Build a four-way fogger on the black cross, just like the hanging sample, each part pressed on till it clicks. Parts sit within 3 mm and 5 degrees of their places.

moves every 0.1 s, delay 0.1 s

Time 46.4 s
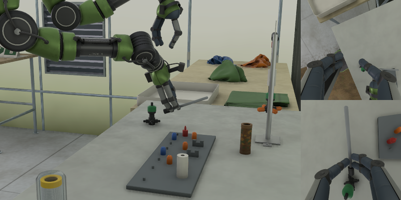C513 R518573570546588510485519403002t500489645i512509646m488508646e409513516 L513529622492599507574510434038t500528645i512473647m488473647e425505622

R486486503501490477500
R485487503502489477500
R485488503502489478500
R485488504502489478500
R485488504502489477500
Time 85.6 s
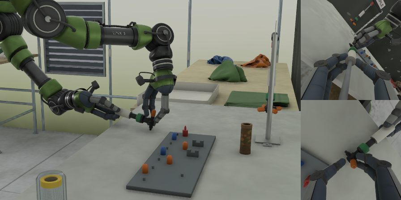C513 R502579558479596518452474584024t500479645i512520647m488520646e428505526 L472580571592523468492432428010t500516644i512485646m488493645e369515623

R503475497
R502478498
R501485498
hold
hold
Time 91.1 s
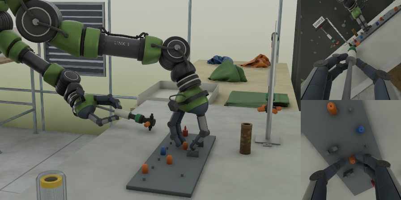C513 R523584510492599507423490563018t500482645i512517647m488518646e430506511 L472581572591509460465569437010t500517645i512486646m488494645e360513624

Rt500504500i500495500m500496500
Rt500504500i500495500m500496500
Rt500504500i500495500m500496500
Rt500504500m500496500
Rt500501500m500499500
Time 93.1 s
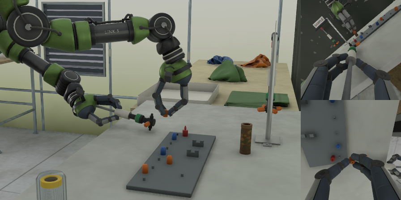C513 R509569544480598508404478517003t500489645i512509646m488511646e421510517 L472581572591509460465569437010t500517645i512486646m488493645e360513624

R479499546504481504500
R485505533503486503500t500503499i500497499m500497499
R492506518502491502500
hold
hold
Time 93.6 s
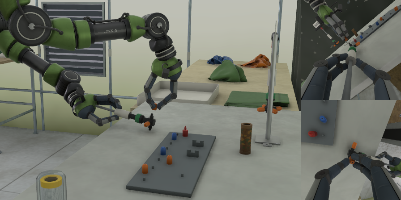C513 R504570557474596507403474497004t500489645i512509646m488511646e421509520 L472581572591509460465569436010t500517645i512486646m488493645e360513624

hold
hold
hold
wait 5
R496504499500500498500
R493508499499500497500
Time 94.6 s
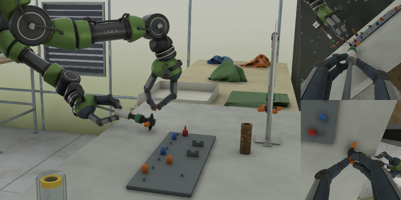C513 R504570557475596507403475496004t500489645i512509646m488511646e421509520 L472581572591509460465569437010t500517645i512486646m488493645e360513624

R492511500
R495510500
R497508500
hold
hold
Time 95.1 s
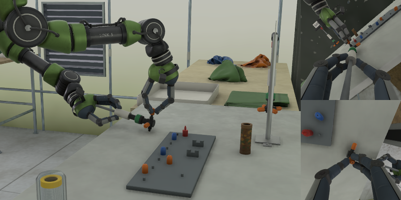C513 R502574557477597507403477497003t500489645i512508646m488511646e418510520 L472581572591509460465569437010t500517645i512486646m488493645e360513624

Ri500499500
hold
hold
R498503500499508500500t500506497i500497499m500494498
R498505500498517501500t500508496i500495498m500493497
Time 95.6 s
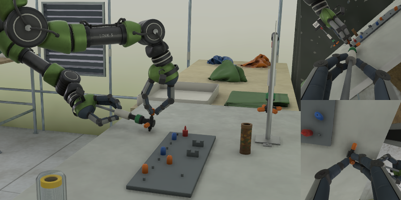C513 R502574557477597507403477498003t500490645i512508646m488511646e418510520 L472581572591509460465569437010t500517645i512486646m488493645e360513624

R497508499496533503500t500509496i500494497m500492497
R497508499494547504500t500509497i500492497m500491497
R497508499492556504500t500510496i500492497m500490496
R497508498491559504500t500511495i500492496
R497509498492554503500i500492497
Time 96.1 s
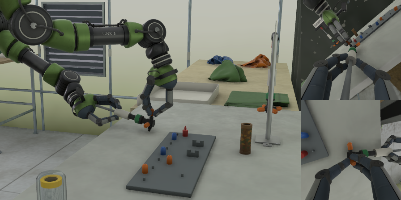C513 R502576557478597513420474555000t500491644i512506645m488510646e422508523 L472581572591509460465569437010t500517645i512486646m488494645e360513624

R497509499493546503500
R497508499495531502500 L500499500500500499500
Rt500507497i500496498m500493497
Rt500502499i500499500m500498499
Rt500499500i500502500m500501500
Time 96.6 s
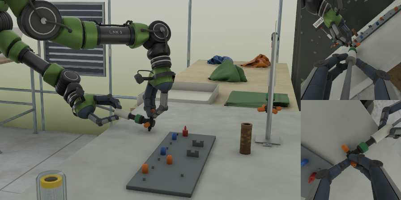C513 R502577556482597516450477584000t500492643i512504644m488511646e426506525 L472581572591509460465569436010t500517645i512486646m488494645e360513624

Rt500497500i500504501m500502500
Rt500496500i500505501m500503500
Rt500496500i500507501m500503500
Rt500491501i500514502m500507500
Rt500492502i500516502m500507500
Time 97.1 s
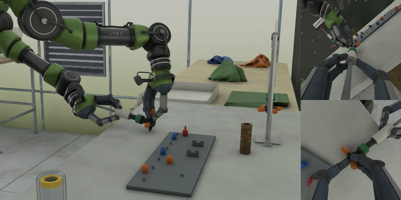C513 R501578557481597516451477584006t500488643i512508644m488515646e426506526 L473581572591509460465569436010t500517645i512486646m488494645e360513624

Ri500512502m500505500
Rt500497502i500504502m500501501
R499498499t500498501i500500501
R500491499
R502483498
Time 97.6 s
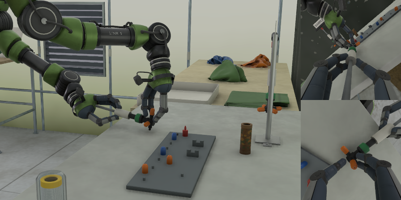C513 R501578557482597516451477584023t500480645i512520647m488520647e426506525 L472581572591509460465569437010t500517645i512486646m488494645e360513624

R502476498i500499500
R502475498
R501481498
hold
hold
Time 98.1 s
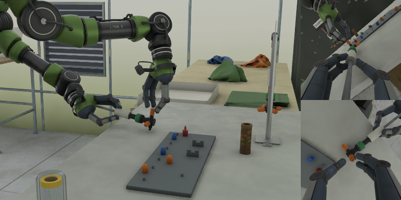C513 R502570556482597516451477584022t500480645i512519647m488519647e426506525 L472580572591509460465569437010t500517645i512486646m488494645e360513624

hold
hold
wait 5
R499499500497500498500
R498499501493499495500
R498498502488499492500
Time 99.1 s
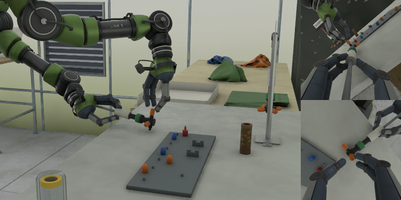C513 R502570556483598513450480585022t500480645i512519647m488519647e425506526 L472581572591509460465569437010t500517645i512486646m488494645e360513624

R497498502484499490500
R497499503482499489500
R497500503481498488500
R497502503482498488500
R497504502485498490500
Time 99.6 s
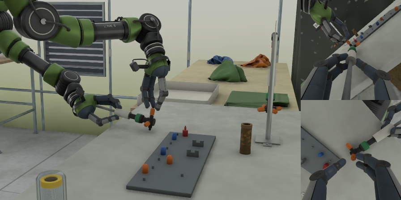C513 R502570557498599489448508585022t500480645i512519647m488519647e422507530 L472581572591509460465569437010t500517645i512486646m488494645e360513624

R497506501490499493500
R498506501
R498504500
hold
hold
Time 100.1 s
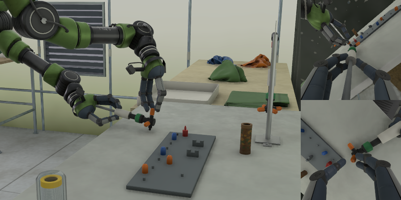C513 R502572557504598480448519583022t500480645i512519647m488519647e422506532 L472581572591509460465569437010t500517645i512486646m488494645e360513624

Rt500504500i500496500m500495500
Rt500505500i500495500m500494500
Ri500495500m500494500
Rt500505500i500495500m500494500
Rt500505500i500495500m500495500
Rt500505500i500495500
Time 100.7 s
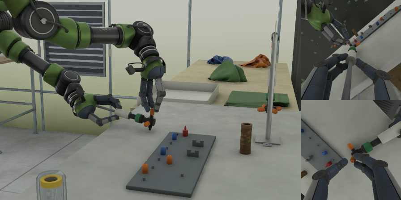C513 R502572557504598480448519583011t500485645i512514647m488513647e421506532 L472581572591509460465569437010t500517645i512486646m488494645e360513624

Rt500501499i500498499m500497499
Rt500503498i500497498m500496498
Rt500501500i500498499m500499499
Rt500502500i500497499m500498499
Rt500503499i500496499m500497499
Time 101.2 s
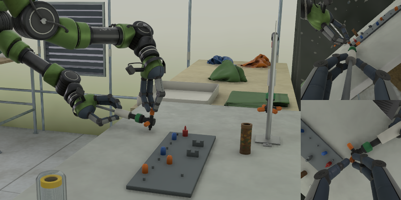C513 R502572557504598481448519583003t500490644i512511646m488508646e421506532 L472581572591509460465569437010t500517645i512486646m488493645e360513624

Rm500496499
Rt500503499
Ri500496499
hold
hold
Rt500503499
R500500499
Ri500495498
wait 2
R499503499500495499500t500505498i500494498m500496499
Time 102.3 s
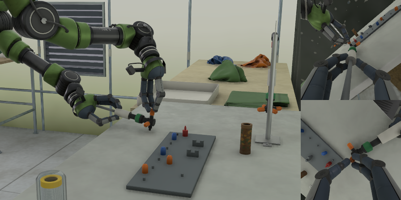C513 R502572557504598481448519583002t500490645i512511646m488508646e422506532 L472581572591509460465569437010t500517645i512486646m488493645e360513624

R498507499501487499500t500507497i500493497m500495498
R498510498503475498500i500492497m500494498
R498510498504465497500m500495498
R498512498505458497500t500509496i500491497
R498513498506455497500t500510495i500489496m500496498
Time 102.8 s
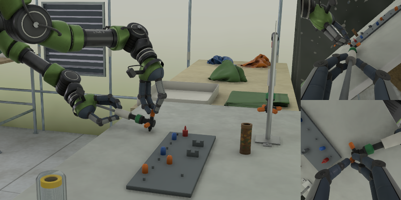C513 R502574557510598485427518567001t500490644i512511646m488506645e413511525 L472580572591509460465569437010t500517645i512486646m488494645e360513624

R498513498505459497500t500512495i500488496m500495498
R498511499505466497500i500490496m500493497
R498510499503478498500t500510496
R498510500502488499500i500491497
Rt500505498i500495498m500499499
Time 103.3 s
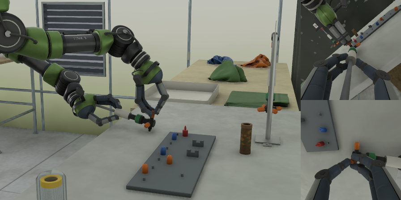C513 R502575557518598498405518527000t500492643i512509645m488504644e403514517 L472580572591509460465569437010t500517645i512486646m488494645e360513624

Rt500495501i500503501m500509502
R498510499500499500500t500489502i500509501m500515502
Rt500488502i500511502m500517503
Rt500490502i500512503m500519504
Rt500496501i500509502m500515503
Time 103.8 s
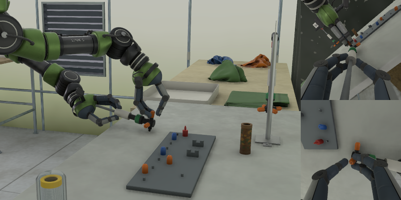C513 R501577557518598499405518525013t500483645i512515645m488511645e402514516 L472581572591509460465569437010t500517645i512486646m488494645e360513624

Ri500503501m500507501
R498498500t500501500i500499500m500505501
R499493499
R501487499500500501500
R503482498501500506500m500502501
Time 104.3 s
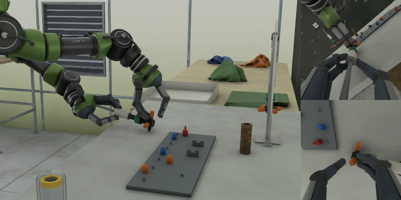C513 R502577557518598499405518525025t500479646i512521647m488522647e402514516 L472581572591509460465569437010t500517645i512486646m488494645e360513624

R503481498503500511500m500498500
R503484498504499516500m500496500
R502489498505499520500m500496499
R502492499505499522500
R502494499506499522500
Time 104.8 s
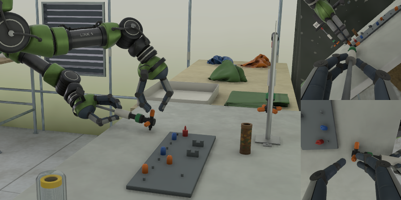C513 R503571556503600503403502525024t500479646i512520647m488521647e408513518 L472581572591509460465569437010t500517645i512486646m488494645e360513624

R502494499505499519500m500499500
R501496499504499514500
R500497499
R499498500501500504500
hold
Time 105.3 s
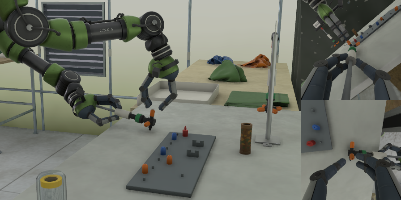C513 R503569556479597509405477523023t500479646i512520647m488520647e419510521 L472581572591509460465569437010t500517645i512486646m488494645e360513624

hold
hold
hold
hold
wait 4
R500494495500501500500
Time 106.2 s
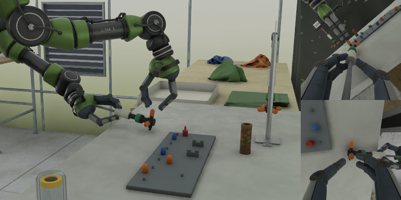C513 R503569557478597509406476523023t500479646i512520647m488520647e419510521 L472581572591509460465569437010t500517645i512486646m488494645e360513624

R500490488500502500500
R503490471499505499500
R504493454498508498500 L499499499
R506498440497510497500 L499498499504501498500
R506501434497511497500 L499496499508501496500
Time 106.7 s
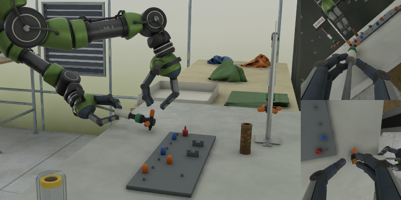C513 R504567544480597509407478530023t500479646i512520647m488520647e417511517 L472580572591509460466570437010t500517645i512486646m488494645e360513624

R507504432497512497500 L499494500514502493500
R506506432497512497500 L500493500518503491500
R507506433497512497500 L500494500521504490500
R507507433497511497500 L500496501523504490500
R507507432497511497500 L500498501523503490500
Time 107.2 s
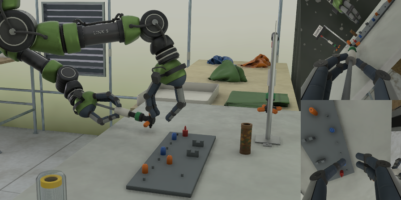C513 R508569517485598509413483546023t500479646i512520647m488520647e415512510 L472579572590508458472586457010t500517645i512486646m488494645e358512626

R507507432497511497500 L500498501523503489500
R507507433497512497500 L500498500522503489500
R507507435497512497500 L500497500523504489500
R505506445497510497500 L500495500523504489500
R503504458498507497500 L500494500523504489500
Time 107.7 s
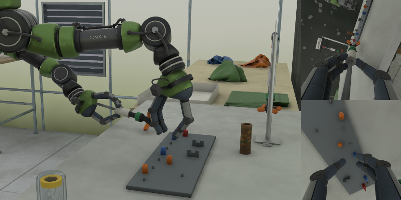C513 R511572491490599508421487560023t500479646i512520647m488520647e416512505 L473578572589509456484598488010t500517645i512486646m488494645e358512629

R501501475 L500493500523504489500
R500500488499502499500 L501493500523504489500
L501494501523504489500m500514494
L501494501523504489500
L500494501523504489500
